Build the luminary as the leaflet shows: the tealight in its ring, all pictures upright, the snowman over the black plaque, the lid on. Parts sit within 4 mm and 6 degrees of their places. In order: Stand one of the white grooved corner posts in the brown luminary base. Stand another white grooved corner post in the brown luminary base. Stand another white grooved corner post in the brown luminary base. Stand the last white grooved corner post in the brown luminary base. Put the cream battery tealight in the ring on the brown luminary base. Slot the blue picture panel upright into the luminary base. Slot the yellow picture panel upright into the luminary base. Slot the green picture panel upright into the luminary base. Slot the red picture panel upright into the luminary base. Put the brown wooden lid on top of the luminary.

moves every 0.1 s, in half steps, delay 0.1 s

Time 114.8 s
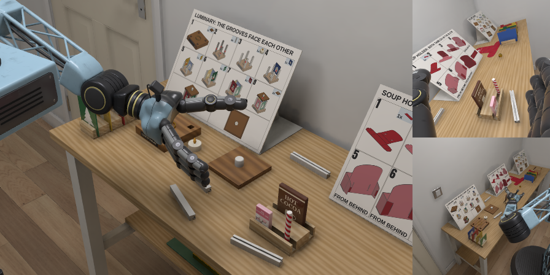C534 R504656478589515457454539420152t500408676i530590678m500590678r470590678e350588548

hold
Ri500503499r500503499
Ri500513494r500513494
Ri500520490r500520490
Ri500528483r500528483
Ri500521485r500521485
Ri500511491r500511491
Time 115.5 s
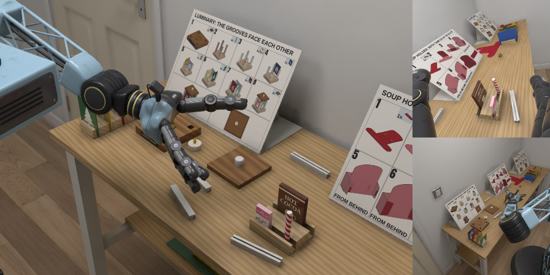C534 R504656478589515457454539420152t500407676i530619662m500590678r470619662e350588548

Ri500505496r500505496
hold
Ri500507494r500507494
R494508490507506500500t500504500m500497500
R484520472521516501500t500507500m500493500
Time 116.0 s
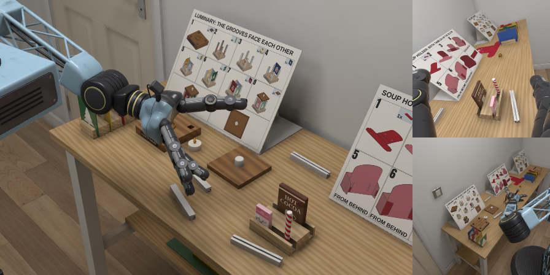C534 R504656478588516456454541421152t500408676i530624658m500589678r470624658e351588548

R475530460531526502500t500510500m500490500
R467536454537534501500t500510499m500490499
R459536455542540499500t500510499m500490499
R453538458545544499500t500508500m500490500
R447536464548548498500t500506500m500490500
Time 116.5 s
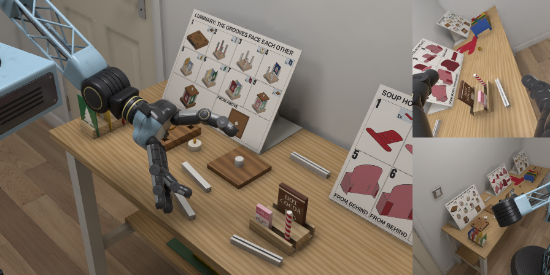C534 R495665467574532440436562454126t500423676i530625657m500573678r470625657e367570556

R443536471549552496500t500506500m500489500
R441532481550556495500t500507500m500489500
R440526492549560492500t500508500m500489500
R441518505551564488500t500508500m500489500
R444512516551568489500t500508500m500489500
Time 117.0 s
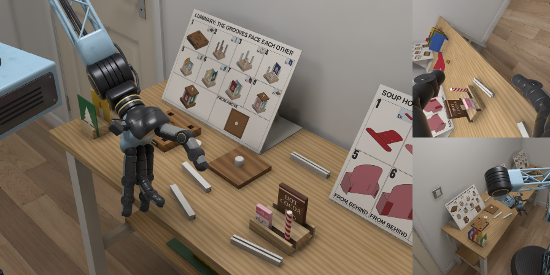C534 R479673463546556431435574516100t500433676i530625657m500556678r470625657e394542558

R450502526549568487500t500509499m500488500
R456494534548570486500t500509499m500488500
R464484541543570486500t500509500m500488500
R473474549541572485500t500509500m500489500
R484466554541572485500t500509500m500489500
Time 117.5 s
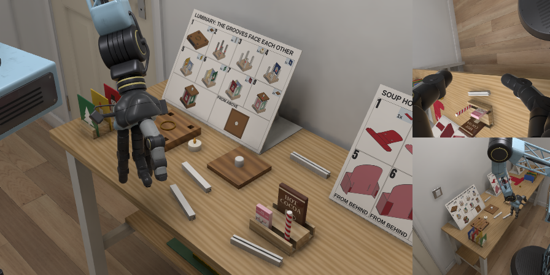C534 R468672471519576438468565569074t500443676i530625657m500540678r470625657e417517548

R492456556541574485500t500510500m500488500
R501448557539574486500t500511500m500488500
R511438556536574486500t500512500m500495500
R519432553534572485500t500512500m500496500
R527426549533570487500t500512500
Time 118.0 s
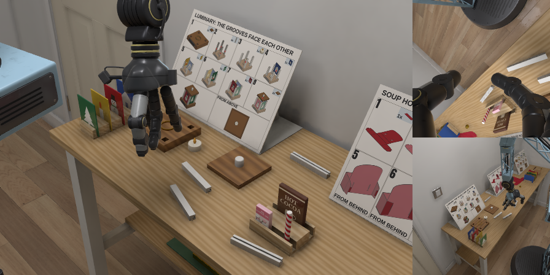C534 R468659487498593463534535587043t500460676i530625657m500526678r470625657e438482519

R529424541530568488500t500512500
R535422535529564490500t500501500m500498500
R536424529527560490500t500502499i500498501m500493498r500498501e493430403
R535426523524554491500t500502500i500499500m500499500r500499500e482440413
R533430519521548492500t500505500i500501499m500501500r500501499
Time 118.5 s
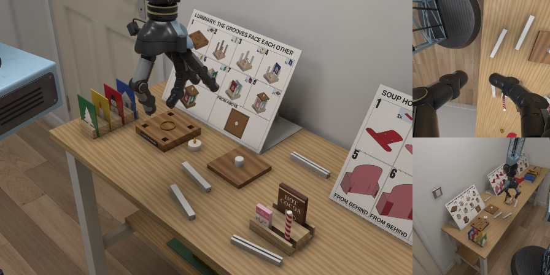C534 R476640497495599488578511562030t500468676i530623658m500521677r470623658e438463494

R531434514518542492500m500503501
R525450508515532495500t500504500
R512474503508518498500t500502499i500498502m500496499r500498502
R503494502t500501500i500499501m500501500r500499501
Rt500501500
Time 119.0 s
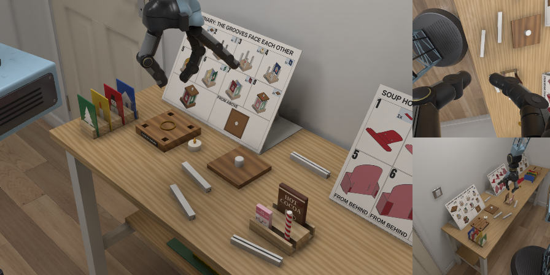C534 R481630499498600500591502542026t500473675i530624657m500522678r470624657e435456482

hold
hold
R500504500
R500512500e499512502
R500522500e497522501
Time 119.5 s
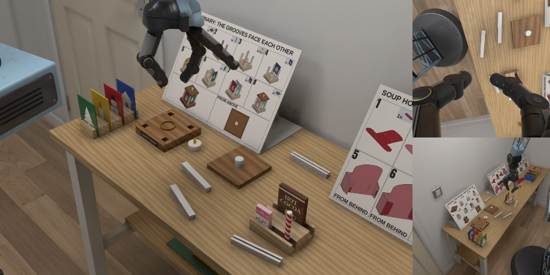C534 R481630499498600499590502543027t500473675i530624657m500524678r470624657e435456482

R500530500e497532498
R500538500e498538499
R500548500e503546502
R500556500e509550505
R500554500e507550504
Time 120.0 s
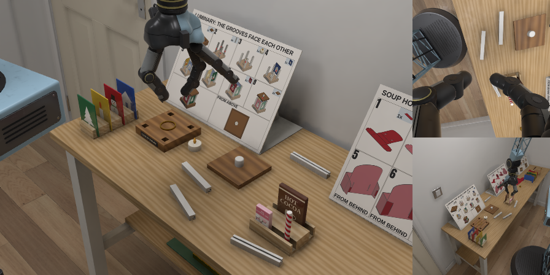C534 R481640499498600499590502543027t500473675i530624657m500524678r470624657e435465483

R500550500e503548502
R501544498e500546500
R500544500e500544500
R500546500e500544500
R500544500e498544499
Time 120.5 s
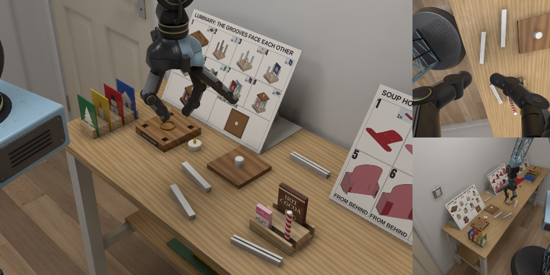C534 R481654499498600499590502543027t500473675i530624657m500524678r470624657e436479484

R501544498e498544499
R500542500e497544498
R500546500e500546500
R500546500e502546501
R498546499e502544501
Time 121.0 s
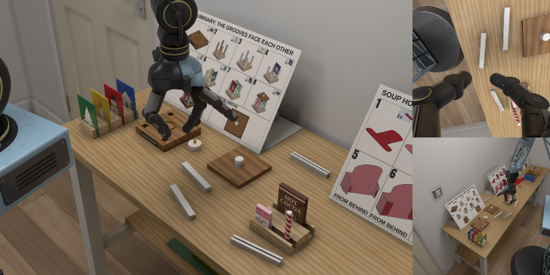C534 R481665499498600499590502543027t500473675i530624657m500524678r470624657e436491484

R500542500e498542499
R500544500e499544497
R500544500e501546498
R500544500e498544499
R500544500e500544500
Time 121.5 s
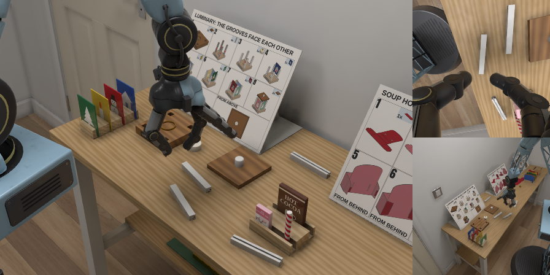C534 R481676499498600499590502543027t500473675i530624657m500524678r470624657e436502483

R500544500e500544500
R500544500e500544500
R500542500e498544499
R500544500e500544500
R500544500e500544500
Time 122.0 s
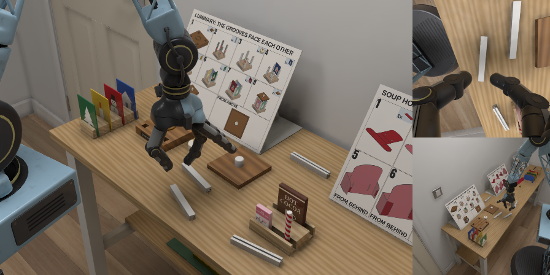C534 R481687499498600499590502543027t500473675i530624657m500524678r470624657e436513483

R500544500e498544499
R500540500e495542497
R498532499e490538494
R500524500e490530494
R500516500e495518497
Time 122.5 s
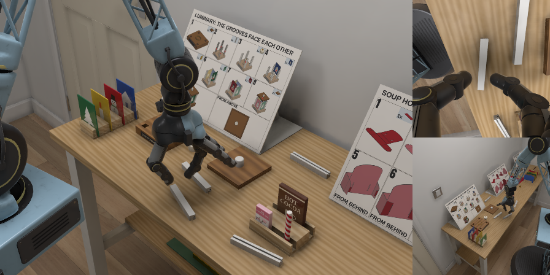C534 R481696499498600499590502543027t500473675i530624657m500524678r470624657e435523482

Re500508500
hold
hold
R506510485
R517520468
R526530453500502500500
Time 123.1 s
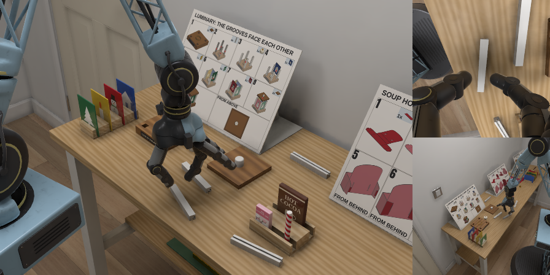C534 R482698497498600499590502543027t500473675i530624657m500524678r470624657e437525482

R529532447
R522530455498502499500
R515526467
R506516485
hold
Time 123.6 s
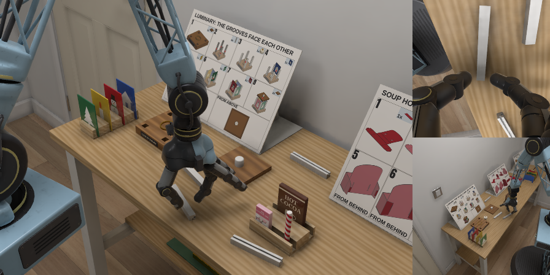C534 R487705487498600499591502542027t500473675i530624657m500524678r470624657e448528481

R500500500
hold
hold
R499516502
R499530502
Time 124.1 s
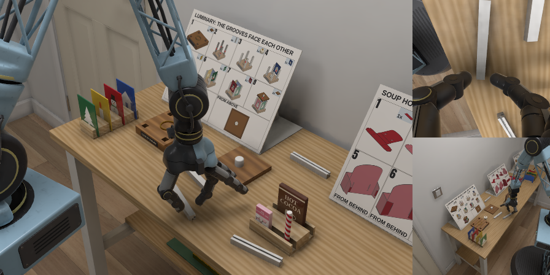C534 R487706487498600499591502542027t500473675i530624657m500524678r470624657e448529481

R499536502
R500526500502500501500
R498514499
hold
hold
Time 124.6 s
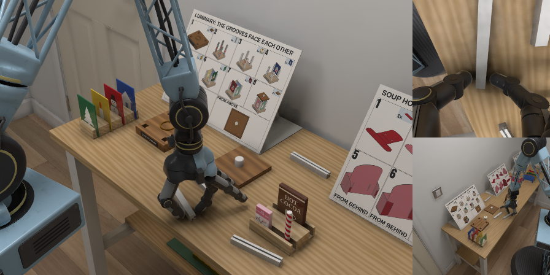C534 R487712487498600499591502542027t500473675i530624657m500524678r470624657e455532482

R500504500
R500506500
hold
hold
Rt500503499i500498502m500496499r500498502
R498500499t500505499i500493506m500493498r500493506
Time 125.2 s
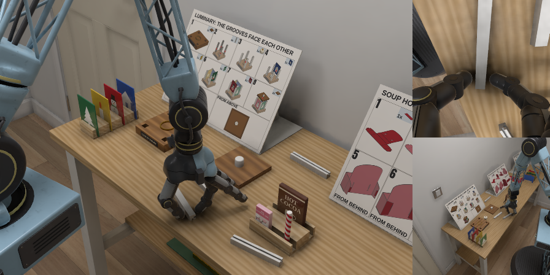C534 R487712487498600499591502542026t500474675i530624657m500523677r470624658e455532482

Rt500504499m500494499
Rt500502500i500492506m500497500r500492506
Rt500501500i500494505r500494504
Rt500499501i500508493m500503502r500508493
Rt500502501m500500502
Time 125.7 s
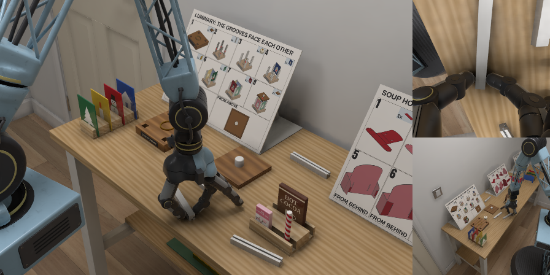C534 R487712487498600499591502542018t500477675i530617663m500518677r470616664e455532482

Rt500503501m500498501r500509493
Rm500496501
Rt500504500m500495500
Rt500505500i500503497m500495500
R500502500t500502499i500502498m500497498r500499501
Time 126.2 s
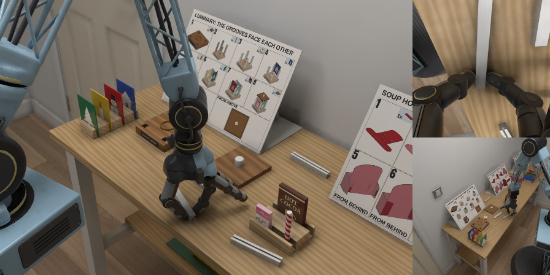C534 R487712487498600499591502542013t500480676i530622660m500516679r470625657e455532481

Ri500500499r500497503
Rt500500499i500501499m500498499r500499501
Rt500500501m500500501r500501499
Rt500499501m500501501
hold
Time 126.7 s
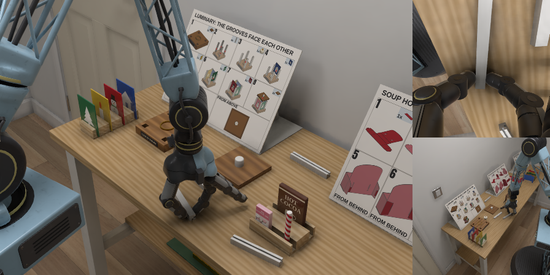C534 R487712487498600499591502542013t500480676i530619662m500516678r470624658e455532482

Rt500499500m500502500
Rt500498500m500503500
Rt500495500m500505501
Rm500505501
Rt500495500m500505501
Rt500496500m500506501
Rt500498500
Rt500501500m500505501
